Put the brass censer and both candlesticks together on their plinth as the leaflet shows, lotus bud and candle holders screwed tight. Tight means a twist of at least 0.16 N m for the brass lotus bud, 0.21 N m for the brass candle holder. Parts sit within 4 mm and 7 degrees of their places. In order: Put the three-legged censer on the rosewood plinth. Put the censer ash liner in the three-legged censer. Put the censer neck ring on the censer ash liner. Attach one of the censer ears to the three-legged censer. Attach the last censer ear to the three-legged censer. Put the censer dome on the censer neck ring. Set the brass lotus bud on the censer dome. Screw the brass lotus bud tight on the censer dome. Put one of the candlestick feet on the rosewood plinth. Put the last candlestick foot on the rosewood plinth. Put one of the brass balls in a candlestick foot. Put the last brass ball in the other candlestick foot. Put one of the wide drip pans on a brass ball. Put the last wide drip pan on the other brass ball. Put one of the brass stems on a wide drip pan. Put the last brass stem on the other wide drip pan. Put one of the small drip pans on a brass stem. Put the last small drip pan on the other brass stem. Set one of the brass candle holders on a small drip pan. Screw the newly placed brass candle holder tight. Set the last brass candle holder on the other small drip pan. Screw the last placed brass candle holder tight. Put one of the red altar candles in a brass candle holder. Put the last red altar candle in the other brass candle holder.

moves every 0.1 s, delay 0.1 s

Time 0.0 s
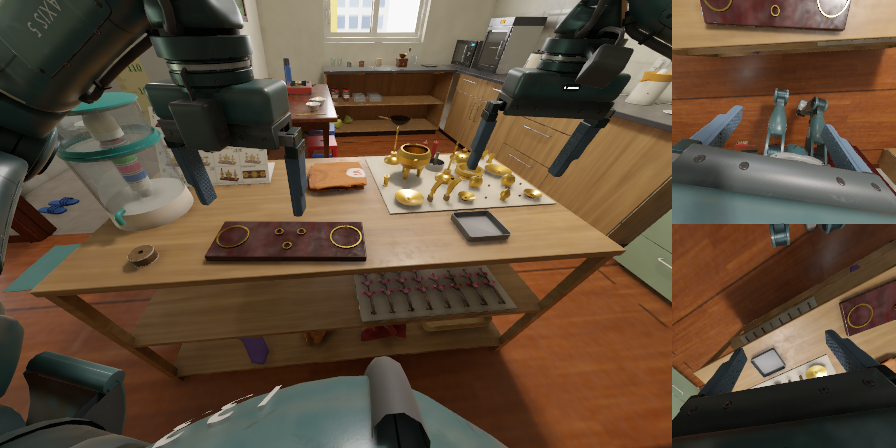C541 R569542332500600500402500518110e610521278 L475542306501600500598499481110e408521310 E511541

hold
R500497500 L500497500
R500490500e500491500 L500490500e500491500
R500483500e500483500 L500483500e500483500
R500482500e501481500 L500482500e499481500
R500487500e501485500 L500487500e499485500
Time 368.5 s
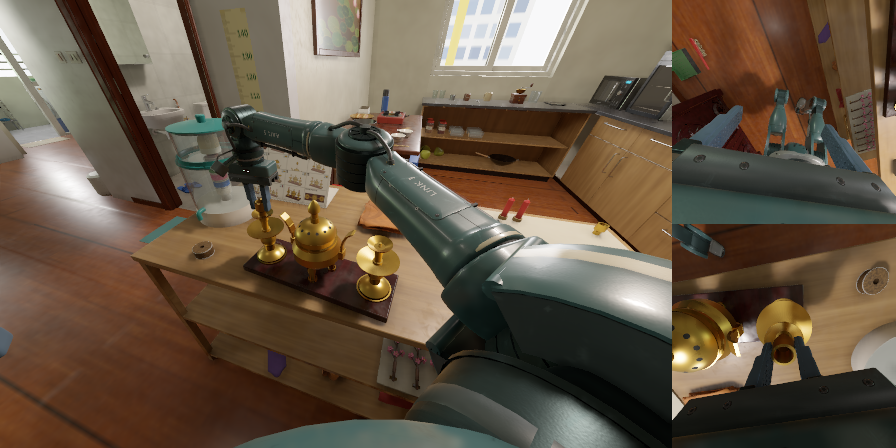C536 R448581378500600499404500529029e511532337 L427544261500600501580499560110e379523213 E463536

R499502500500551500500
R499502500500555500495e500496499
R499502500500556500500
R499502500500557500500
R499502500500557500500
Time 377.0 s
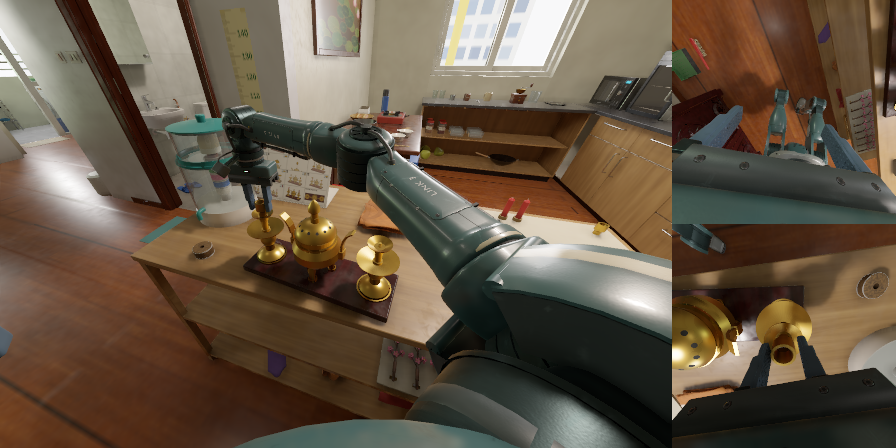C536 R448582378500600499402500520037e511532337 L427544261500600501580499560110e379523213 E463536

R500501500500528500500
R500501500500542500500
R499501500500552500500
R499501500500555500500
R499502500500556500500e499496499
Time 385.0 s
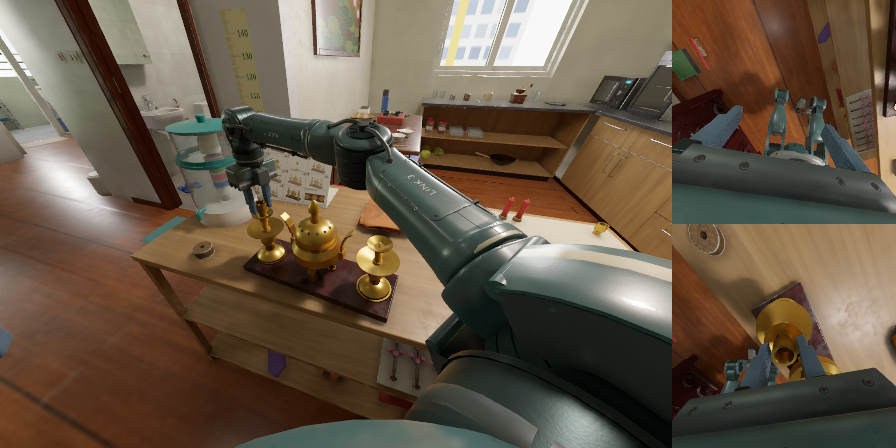C536 R448582378500600499561500579037e511531337 L427544261500600501580499560110e379523213 E463536

R500503500500504500500
R499505500500508500500
R499507500500512500500
R499509500500516500500
R500510500500521500500
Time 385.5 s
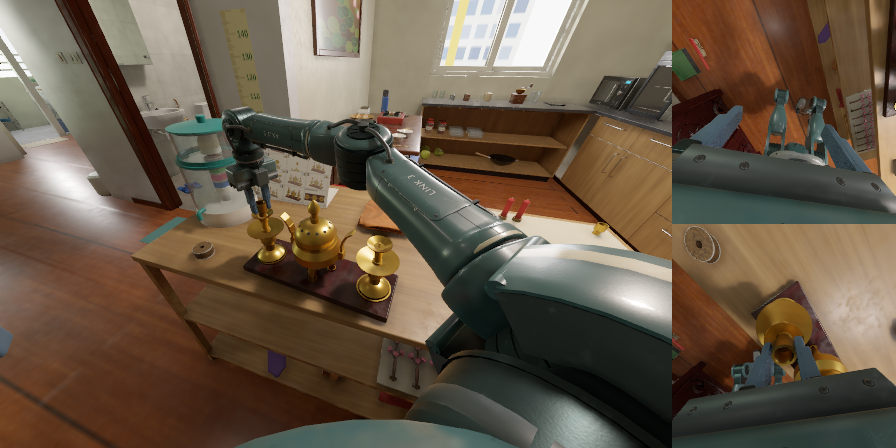C536 R448582378500600500570500572029e511531337 L427544261500600501580499560110e379523213 E463536

R500511500500526500500
R500512500499529500500
R499512500499529500500
R499512500499530499500
R499513500499530500500
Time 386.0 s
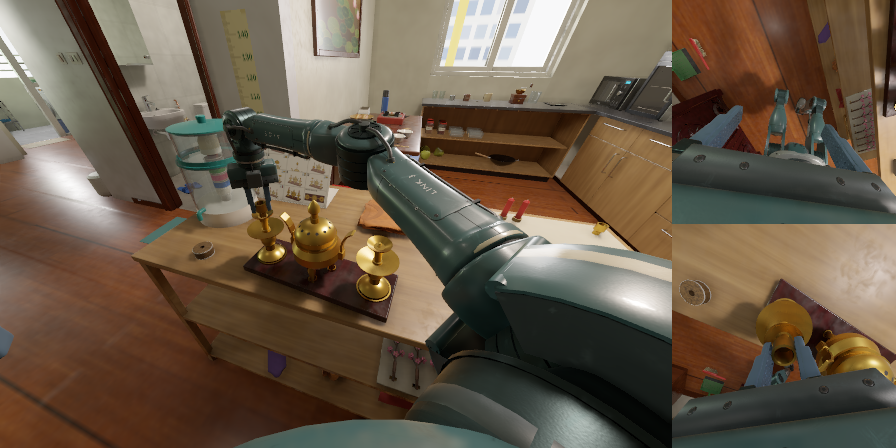C536 R448582379499600500595501531029e511531338 L427544261500600501580499560110e379523213 E463536

R500513500499529500500
R500513500499530500500e501501501
R499513500499530500500
R499513500499529500500
R499513500499530500500
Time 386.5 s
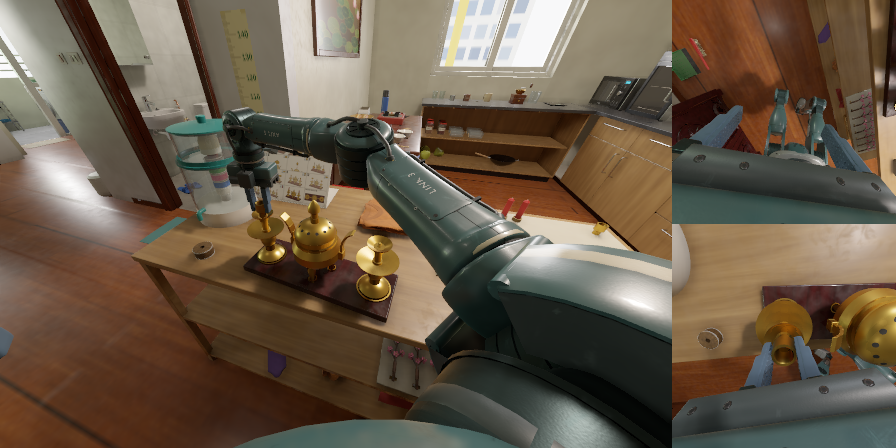C536 R448582379500600500597500476029e511530337 L427544261500600501580499560110e379523213 E463536

R499514500499529500500
R499514500499522500500
R499514500499515500500
R499514500499512500500
R499514500499511500500
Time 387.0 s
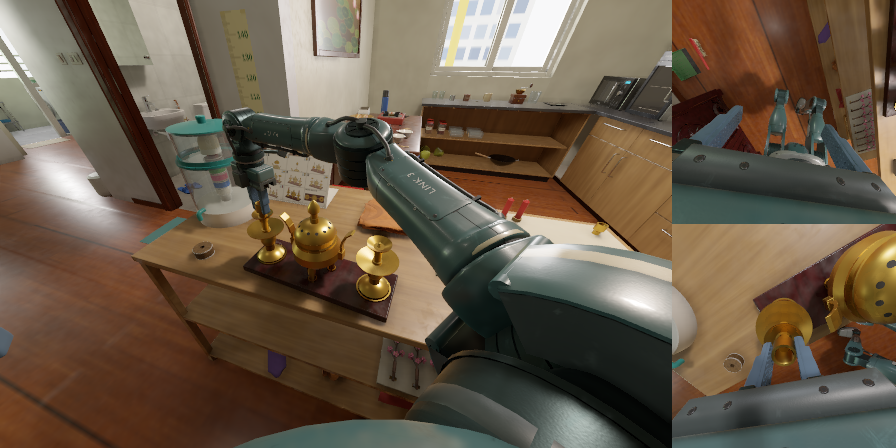C536 R448582379500600500578500438030e511530337 L427544261500600501580499560110e379523213 E463536

R499514500499511500500
R499514500499511500500
R499514500499509500500
R498514500500507500500
R498514500500507500500
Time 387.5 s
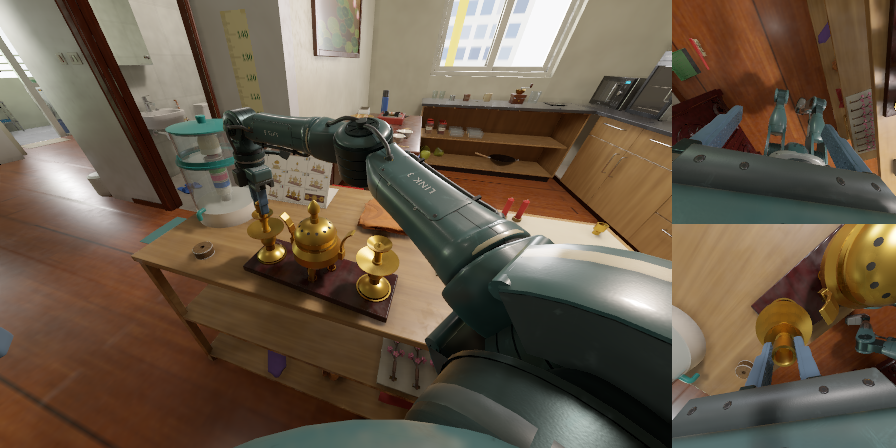C536 R448582379500600500566500425029e511530337 L427544261500600501580499560110e379523213 E463536

R498514500499507500500
R498514500499507500500
R499502501500498500500
R499502502500496500500
hold
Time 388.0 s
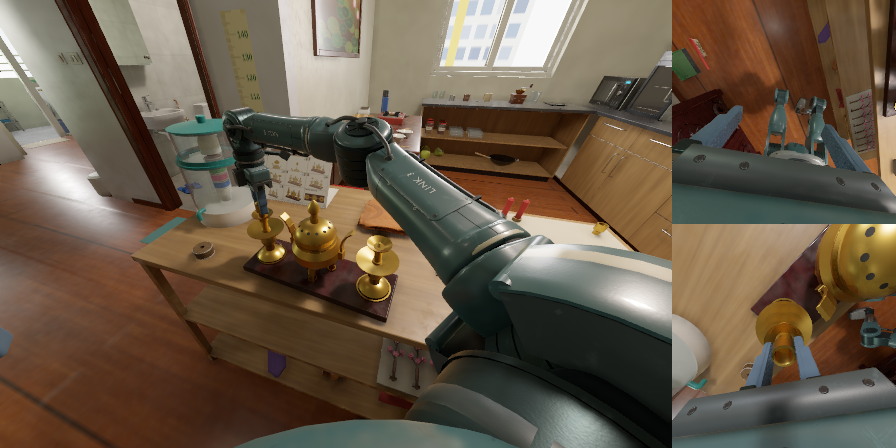C536 R448582378500600500562500421029e511529337 L427544261500600501580499560110e379523213 E463536

R500502500
hold
hold
hold
R499501500500498500514
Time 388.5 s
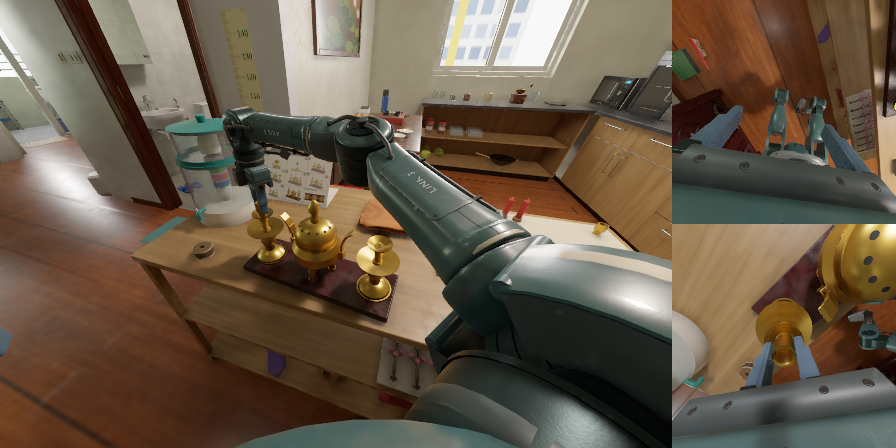C536 R448582378500600500563500422029e511529337 L427544261500600501580499560110e379523213 E463536

R499501499500489500508
R500501499500478500500
R501500500500468500500
R500500500500461500500
R500501501500456500500
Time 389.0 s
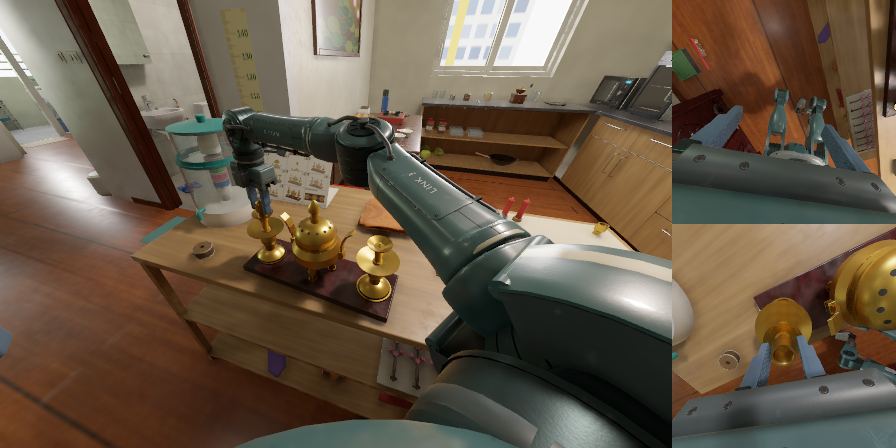C536 R448583378500600500588500452037e511530337 L427544261500600501580499560110e379523213 E463536

R500501500500452500500
R500500500500450500500
R500500500500451500500
R499500500500454500500
R499500500500458500500
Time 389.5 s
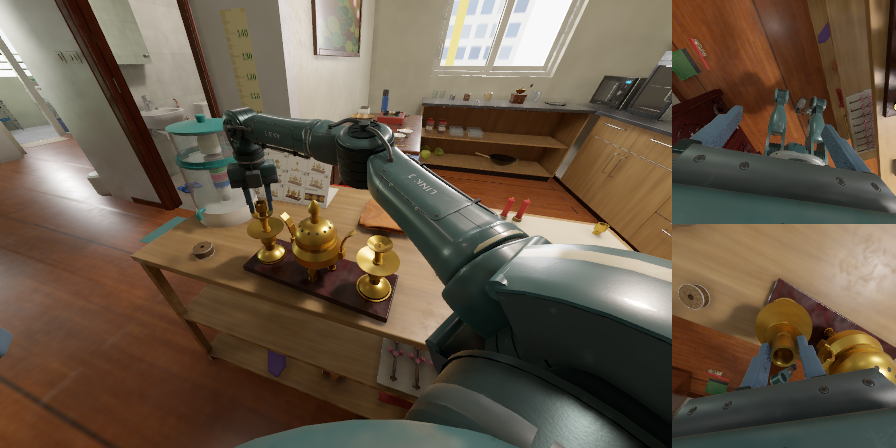C536 R448583378500600499592500540037e511531337 L427544261500600501580499560110e379523213 E463536

R500500500500465500500
R501500500500473500500
R500500500500485500500
hold
hold
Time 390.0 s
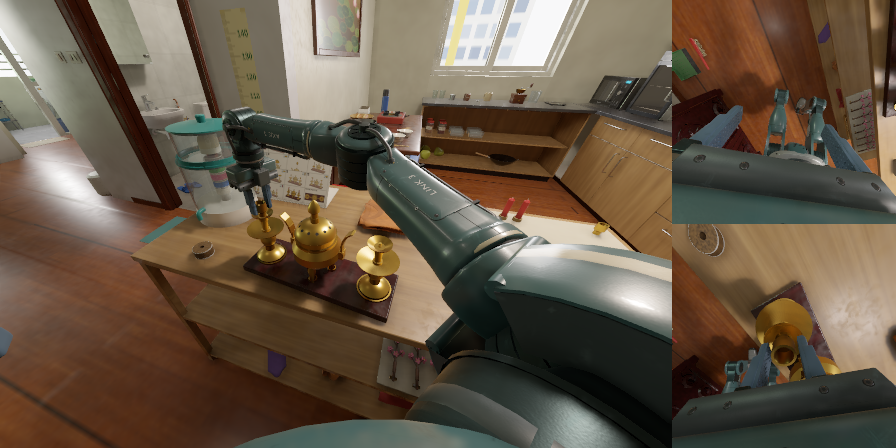C536 R448583378500600500561500579037e511531337 L427544261500600501580499560110e379523213 E463536

R500500500500500500500
hold
R500500500500500500482
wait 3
R500501500500501500500
R500502500500504500500
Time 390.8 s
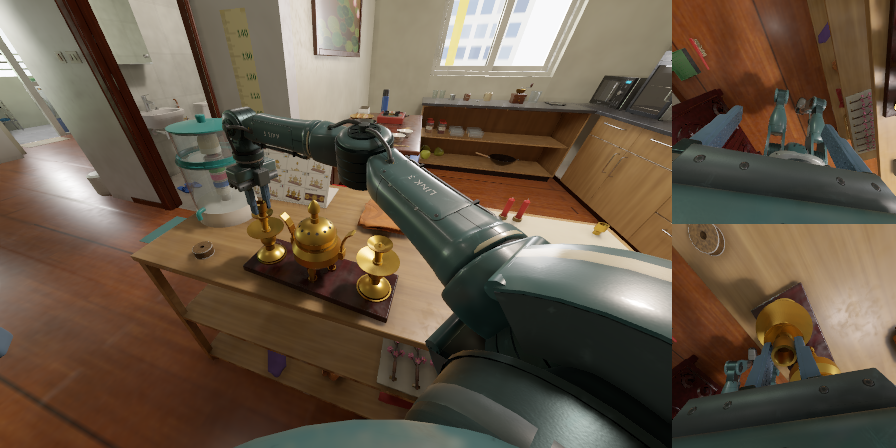C536 R448583378500600499561500579029e511531337 L427544261500600501580499560110e379523213 E463536

R500505500500508500500
R500508501500513500500
R500510501500517500500
R500512501500521500500
R501513501499525499500
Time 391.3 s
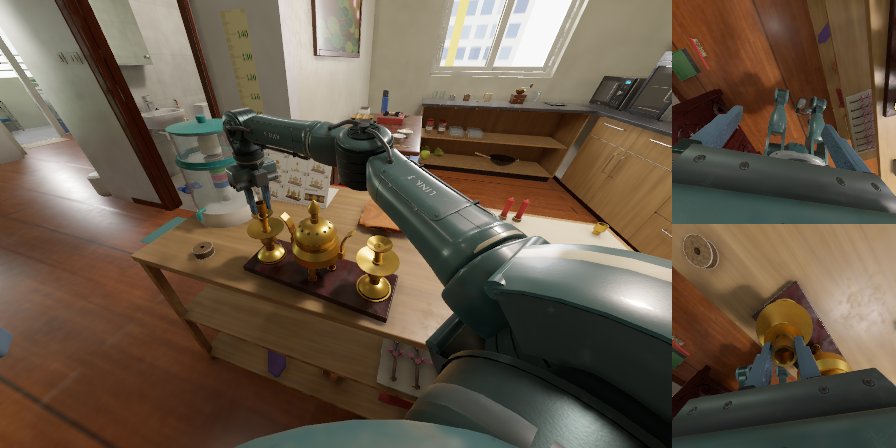C536 R448583379499600500574501567030e511532338 L427544261500600501580499560110e379523213 E463536

R500513501499529499500
R500513501499530499500
R500514501499523499500
R499502502500493500500
hold
